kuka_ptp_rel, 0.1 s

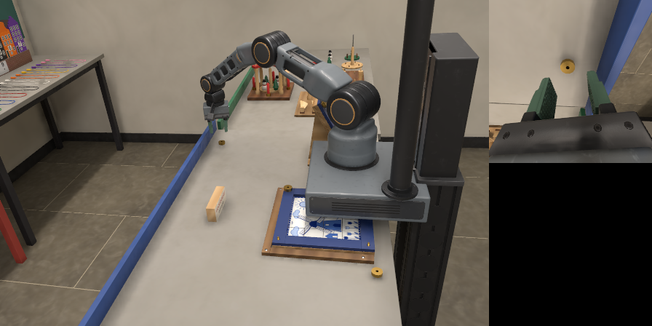R joints 32 61 63 0 55 43, 561 -313 75, 1 -1 -100, 96 27 1, 46. Torso joints 577. Base. Camera 91 1127 775, 22 -84 -50, -97 -21 -9

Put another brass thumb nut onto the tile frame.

PTP_REL {A1 -0.02, A2 0.08, A3 0.00, A4 0.00, A5 -0.06, A6 0.43}
